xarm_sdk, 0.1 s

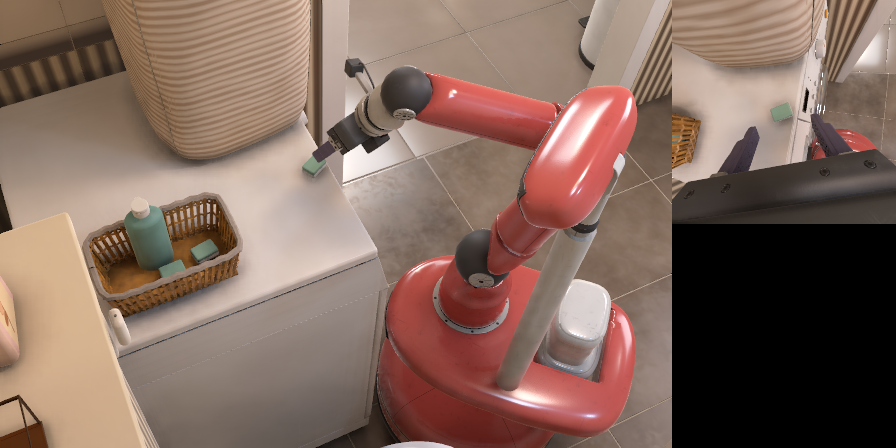R 356 74 938, 52 -11 -85, -39 -91 -12, 72. Camera 62 920 1973, 19 -54 -82, -94 -35 2
arm.set_servo_cartesian([355.6, 73.7, 938.0, -171.8, -31.2, -27.5])
arm.set_gripper_position(560)

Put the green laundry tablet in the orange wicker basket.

arm.set_servo_cartesian([361.6, 82.7, 941.9, -177.0, -34.7, -19.7])
arm.set_gripper_position(545)
